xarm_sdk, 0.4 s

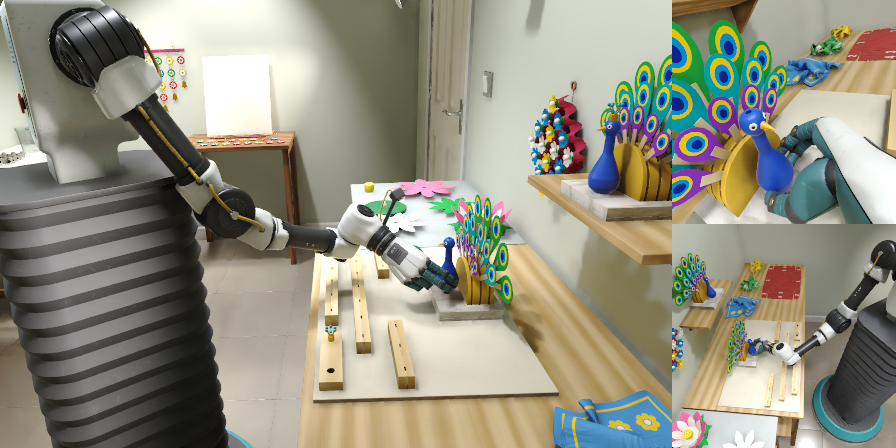R 563 -399 846, 70 -31 -64, -37 -93 4, 38, tips 15 20 124, 24 74 125, 6 71 125, -10 43 55, -22 42 51. Base. Camera -149 -1041 1332, 53 77 -35, 82 -57 -4
arm.set_servo_cartesian([563.3, -399.1, 845.8, 176.0, -49.8, -18.8])
arm.set_gripper_position(333)
arm.move_thumb(15.1, 20.2, 124.3)
arm.move_index(24.1, 74.3, 125.4)
arm.move_middle(6.2, 71.2, 124.9)
arm.move_ring(-10.4, 43.4, 55.4)
arm.move_little(-21.9, 41.7, 50.8)
base.move(0.0, 0.0, 0.0)

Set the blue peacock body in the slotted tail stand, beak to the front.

arm.set_servo_cartesian([563.4, -399.3, 832.9, 175.9, -49.8, -18.7])
arm.set_gripper_position(197)
arm.move_thumb(16.2, 36.5, 121.2)
arm.move_index(23.1, 63.3, 123.4)
arm.move_middle(6.2, 65.3, 122.9)
arm.move_ring(-10.6, 43.0, 55.4)
arm.move_little(-21.2, 40.9, 51.2)
base.move(-0.1, -0.1, 0.0)
